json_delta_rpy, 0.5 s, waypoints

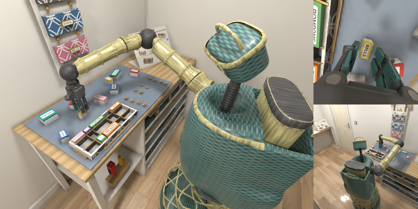R 796 -31 86, 0 0 -100, 98 -19 0, 40. Base. Camera 195 574 768, 18 -73 -66, -96 -27 3

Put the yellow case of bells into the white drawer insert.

{"arm": {"position": {"x": 0.2, "y": 1.2, "z": -22.7}, "rotation": {"roll": 0.0, "pitch": -0.1, "yaw": 0.0}}}
